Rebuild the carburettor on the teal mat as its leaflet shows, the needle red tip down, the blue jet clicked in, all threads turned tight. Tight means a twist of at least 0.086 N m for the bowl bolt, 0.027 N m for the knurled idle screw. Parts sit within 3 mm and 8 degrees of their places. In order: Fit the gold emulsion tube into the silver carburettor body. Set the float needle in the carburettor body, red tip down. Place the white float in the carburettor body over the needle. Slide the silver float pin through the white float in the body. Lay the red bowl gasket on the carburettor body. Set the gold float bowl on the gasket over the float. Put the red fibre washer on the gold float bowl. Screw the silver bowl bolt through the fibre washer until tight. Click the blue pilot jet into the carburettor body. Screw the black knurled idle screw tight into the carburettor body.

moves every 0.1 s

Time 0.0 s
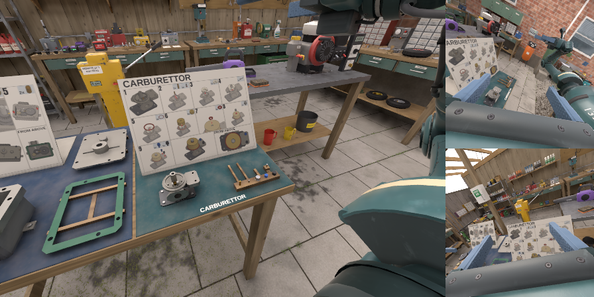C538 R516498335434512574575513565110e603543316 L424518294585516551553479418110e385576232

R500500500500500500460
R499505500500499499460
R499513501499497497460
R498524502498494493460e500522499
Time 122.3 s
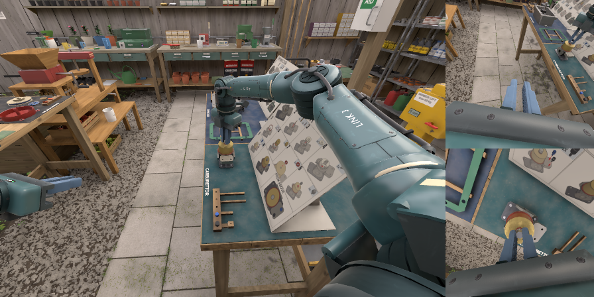C538 R501604395500600499567499426012e546532338 L412580323522557579596500474012e381578213

R500500502501554500500
R500500502501554500500
R500500501501554500500e501500500
R501500501500555500500
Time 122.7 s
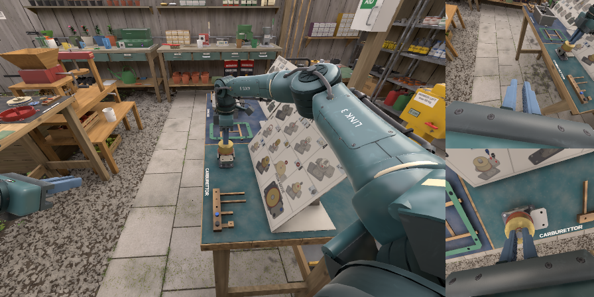C538 R501604395500600499495500400012e546531338 L412580323522557579596500474012e381578213

R501500501500552501500
R501500501501540500500
R500500501500527500500
R500500501500513500500
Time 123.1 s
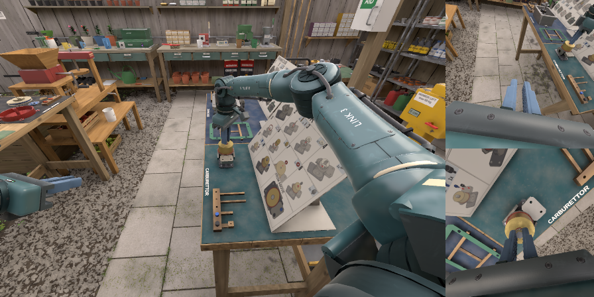C538 R501604395500600499446499416012e546531338 L412580323522557579596500474012e381578213

hold
hold
R500500500500500500510
R500500500501500500509
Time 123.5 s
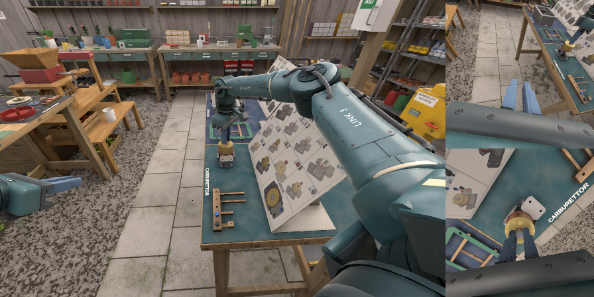C538 R501604395500600499445499416014e546531338 L412580323522557579596500474012e381578213

hold
R500500500500500500500
R500500500499499500500
R500500500500492500500
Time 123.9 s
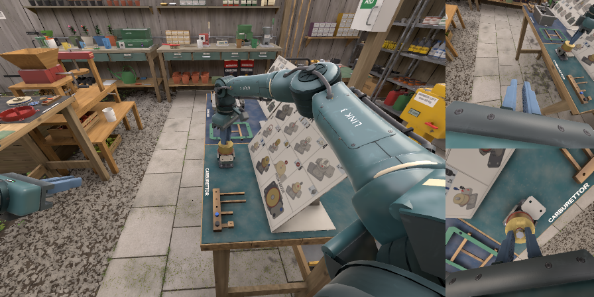C538 R501604395500600499447500416021e546531337 L412580323522557579596500474012e381578213

R500500500500482500500
R501500500500466500500
R500500499500452500500
R500500500500445500500
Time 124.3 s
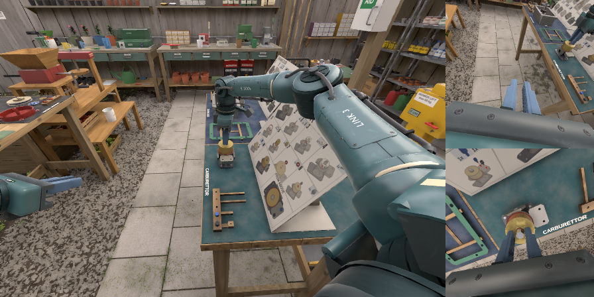C538 R501604395500600500498500400021e547532338 L412580323522557579596500474012e381578213

R500500500500443499500
R501501500500443499500
R500500500500443500500
R500500500500443500500
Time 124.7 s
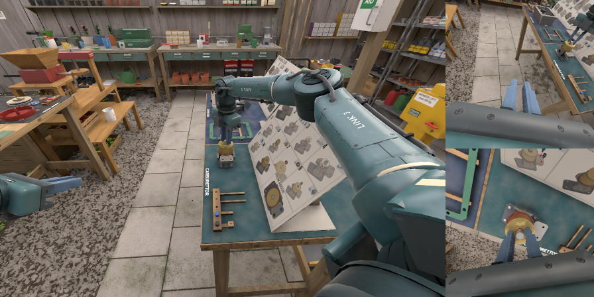C538 R501604395500600500572500430021e548534338 L412580323522557579596500474012e381578213

R500500500500442500500
R500500500500442500500
R500500500500442500500
R500500500500443499500e500500499
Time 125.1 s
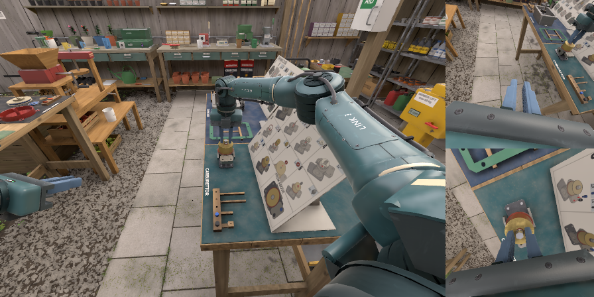C538 R501604395500600500600500506021e548535338 L412580323522557579596500474012e381578213

R500500500500443500500
R499500500500443500500
R500500500500443500500
R500500500500443500500
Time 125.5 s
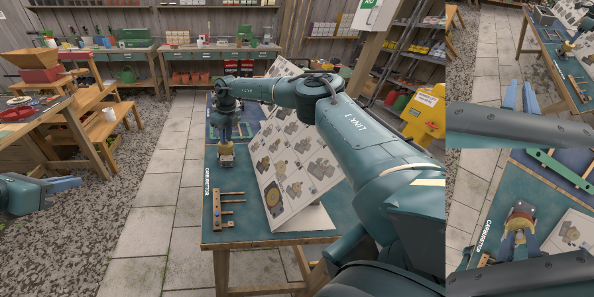C538 R501604395500600500564500577021e548536338 L412580323522557579596500474012e381578213

R501500500500442500500
R501501499500443499500
R500501500500443499500
R499500500500443500500e499498500
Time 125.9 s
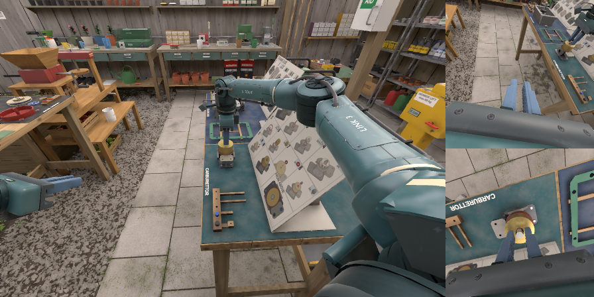C538 R501604395500600500486500599021e549537338 L412580323522557579596500474012e381578213

R499500500500443500500
R500499500500443500500
R501500500499443500500
R500500500499442500500
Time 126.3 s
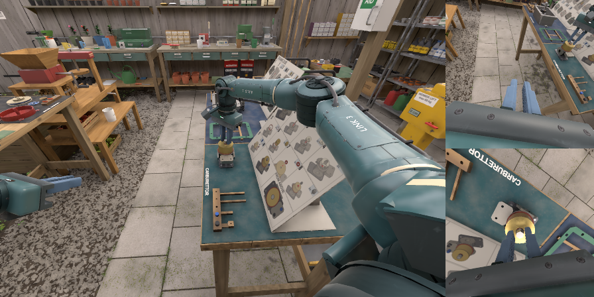C538 R501604395500600499418500557021e549537338 L412580323522557579596500474012e381578213

R499500500500445500500
R500500500500457499500
R501500500500473499500
R500500500500487500500
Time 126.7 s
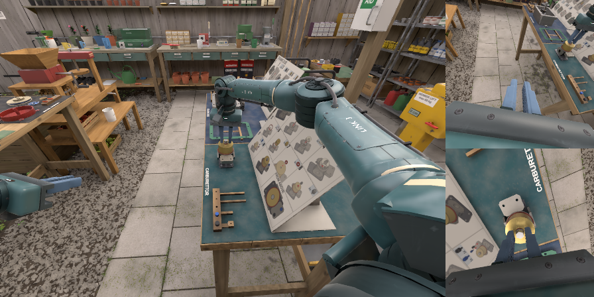C538 R501604395501600500400501507021e549538338 L412580323522557579596500474012e381578213

hold
hold
R500501500500500500479
hold
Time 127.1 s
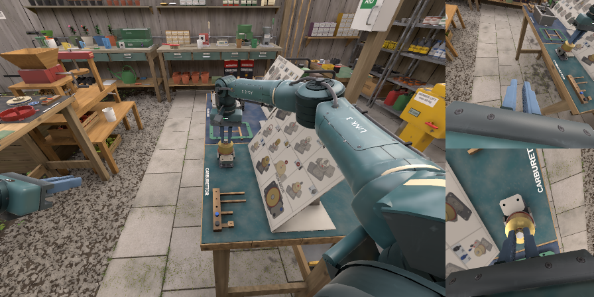C538 R501604395500600500400500505016e549538338 L412580323522557579596500474012e381578213

hold
hold
R500500500500502500500
R500500500500508500500
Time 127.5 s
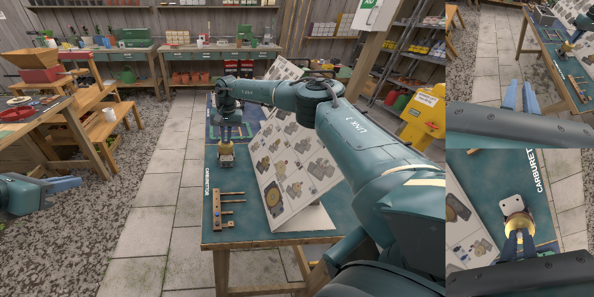C538 R501604395500600500400500507012e549538338 L412580323522557579596500474012e381578213

R500500500500517500500
R500500500500534500500
R500500500500549500500
R500500500500556500500
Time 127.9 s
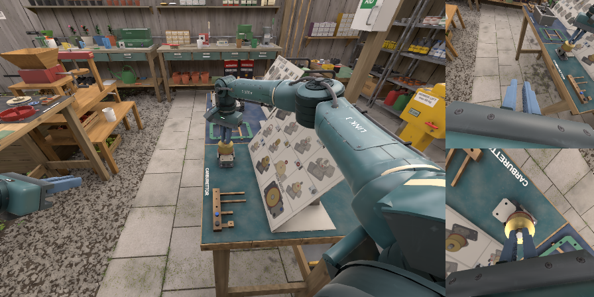C538 R501604395500600499418501557012e549538338 L412580323522557579596500474012e381578213

R500500500500557500500e499494499
R500500500500558500500
R500500500500558500500
R500500500501558500500
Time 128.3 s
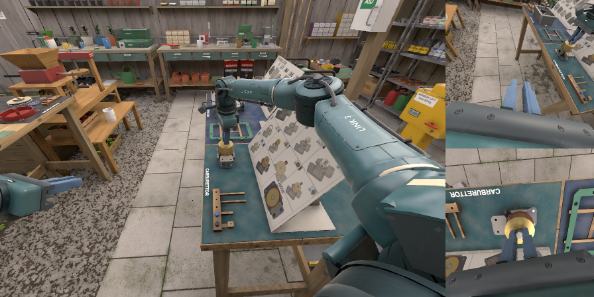C538 R501604395500600499487501599012e549537338 L412581323522557579596500474012e381578213

R500500500501558500500
R500500500500557500500
R500500500500557500500
R500499500501558500500
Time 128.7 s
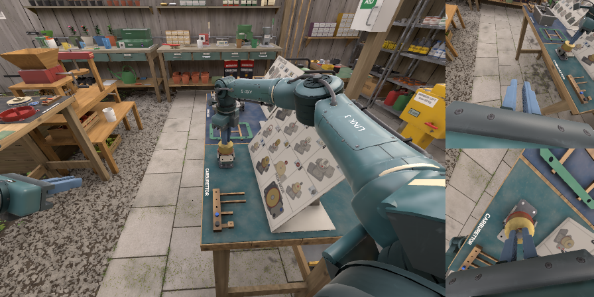C538 R501604395501600499556500583012e548536338 L412581323522557579596500474012e381578213

R500499500501558500500
R500499501500558500500
R500499501500557500500e497495499
R500499501501558500500
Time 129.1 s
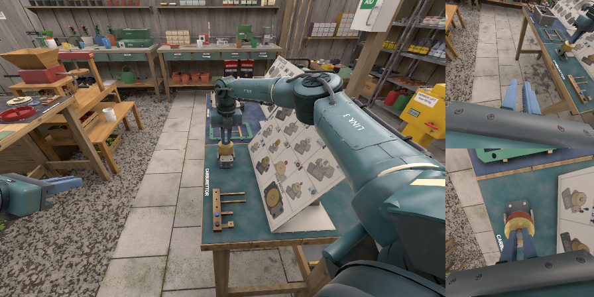C538 R501605395500600499600500504012e548536338 L412581323522557579596500474012e381578213

R500499501501558500500
R500499501501558500500
R500499501501557500500
R500499501501558500500
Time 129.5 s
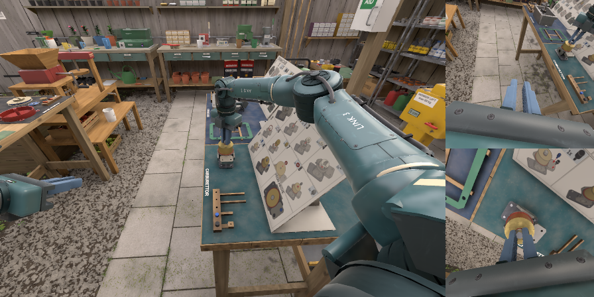C538 R501605395500600499571499429012e548534338 L412581323522557579596500474012e381578213

R500499501501558500500
R500499501501558500500
R500499501500558500500e497493498
R500499501500557500500
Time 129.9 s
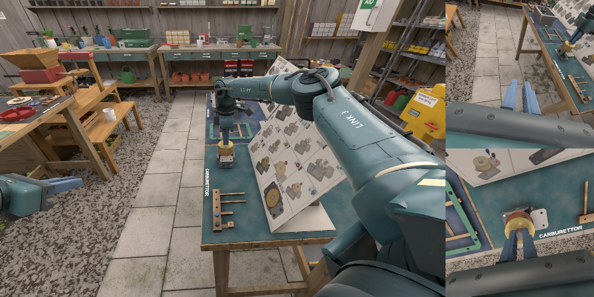C538 R501605395500600499496499400012e547533338 L412581323522557579596500474012e381578213

R500499501501555500500
R500499500501543500500
R500499500500528500500
R500499500500513500500
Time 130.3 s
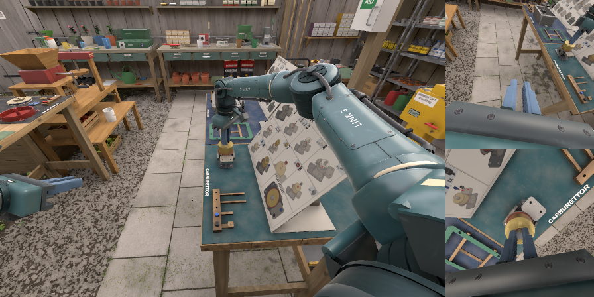C538 R501605395501600499445500417012e546532337 L412581323522557579596500474012e381578213

hold
hold
R500499500500500500510
R500499500500500500509
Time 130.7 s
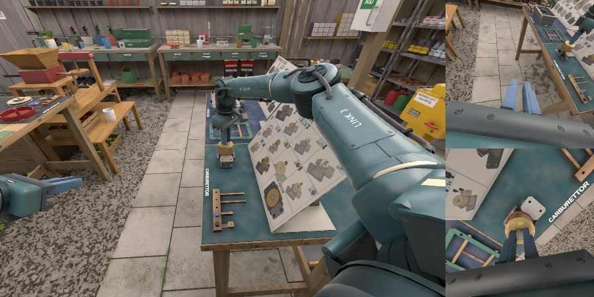C538 R501605395500600499443500418019e546532338 L412581323522557579596500474012e381578213

R500499500
hold
R500500500500498500500
R500501500500492500500
R500501500500483500500
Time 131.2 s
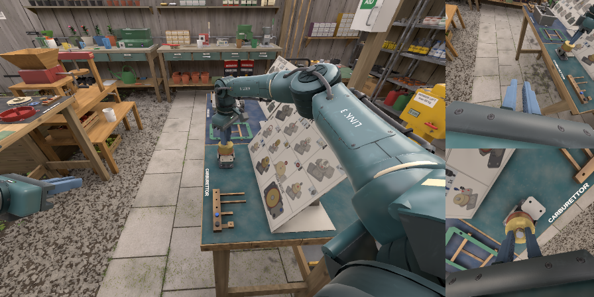C538 R501605395500600499445500416021e546532338 L412581323522557579596500474012e381578213

R501501500500466500500
R501500500500452500500
R500500500500444500500
R500501500500442500500
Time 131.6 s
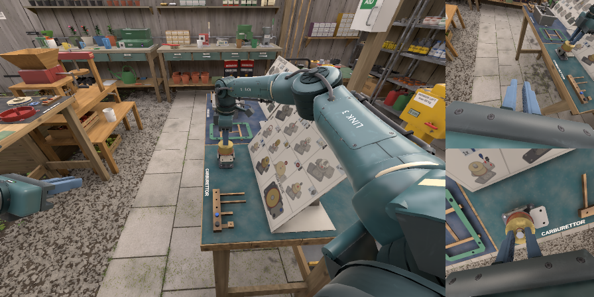C538 R501605395500600500496500400021e547533338 L412581323522557579596500474012e381578213

R500501500500443500500
R500500500500443500500
R500500500500442499500
R500500500500443499500
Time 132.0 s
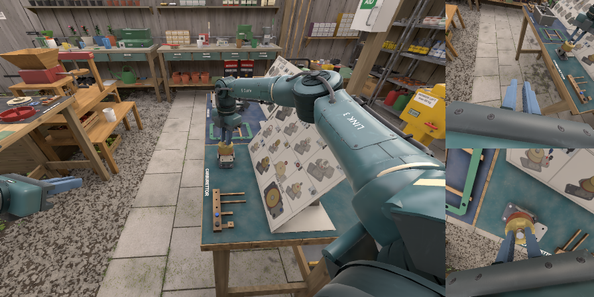C538 R501605395500600499570500429021e548535338 L412581323522557579596500474012e381578213

R500500500500443500500
R500500500500443500500
R500500500500442500500
R500500500500442500500e500499500
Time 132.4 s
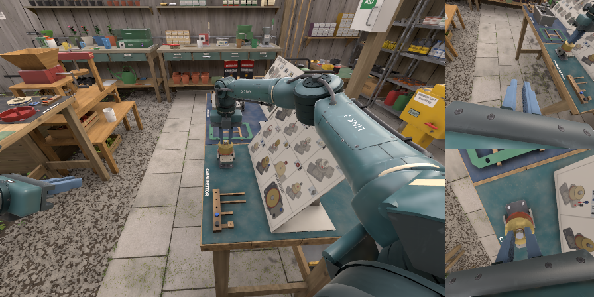C538 R501605395500600500599500514021e548536338 L412581323522557579596500474012e381578213

R501500500500443500500
R500500500500442500500
R500500500500442500500
R500500500500443500500
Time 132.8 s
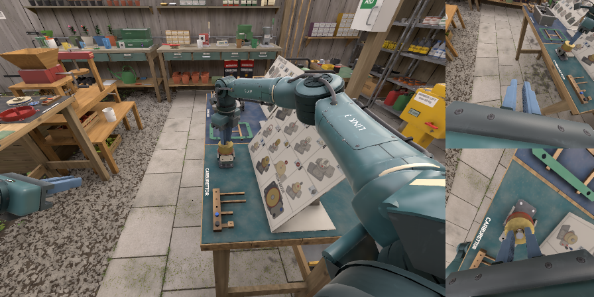C538 R501604395500600500557500582021e549536338 L412580323522557579596500474012e381578213

R500500500500443500500
R500500499500442499500
R500500500500442499500
R500500500499443500500
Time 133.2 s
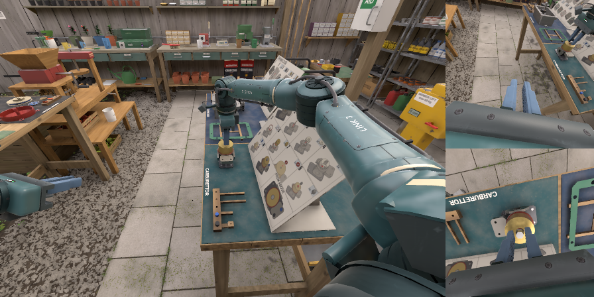C538 R501604395501600500478500598021e549537338 L412580323522557579596500474012e381578213

R500500500499443500500
R500500500500442500500
R500501500500443500500
R500501500500445500500e501499499
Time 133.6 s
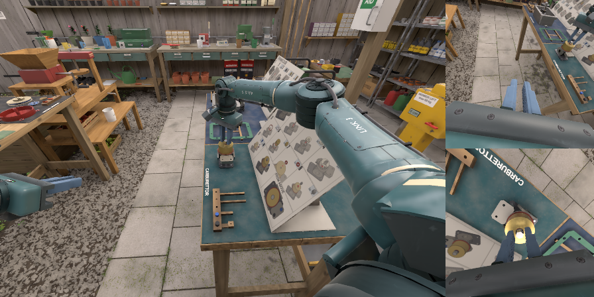C538 R501604395500600500414500550021e549538338 L412580323522557579596500474012e381578213

R500500500500457500500
R499499500500472500500
R500500500500487500500
hold
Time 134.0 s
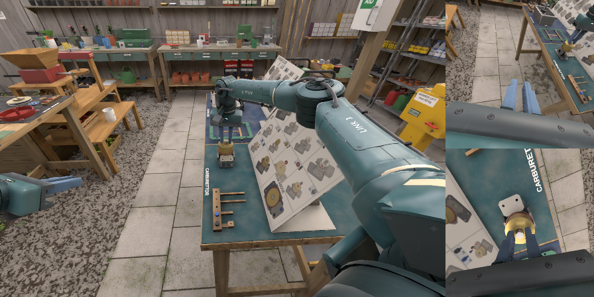C538 R501604395500600500400500508021e549538338 L412580323522557579596500474012e381578213

R500500500
R500500500500500500479
hold
R500500500
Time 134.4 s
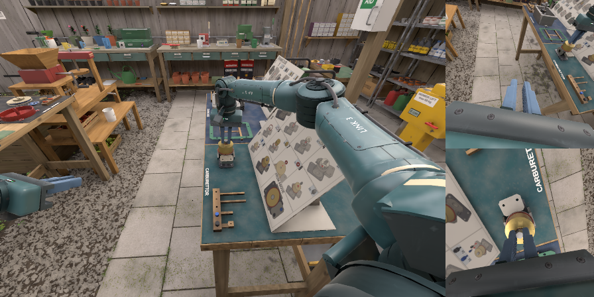C538 R501604395500600500400500507013e549538338 L412580323522557579596500474012e381578213

hold
R500500500500502500500
R500500500500508500500
R500500500500517500500
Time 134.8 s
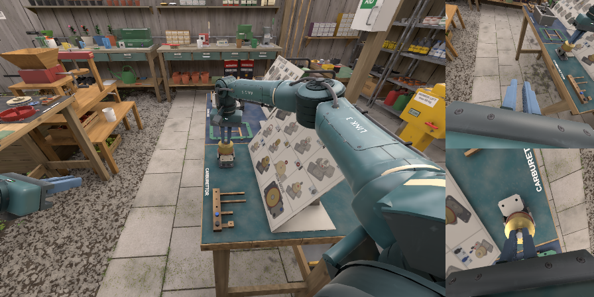C538 R501604395500600500401500512012e549538338 L412580323522557579596500474012e381578213

R500500500500534500500
R500500500500549500500
R500500500500555500500
R500500500500557500500
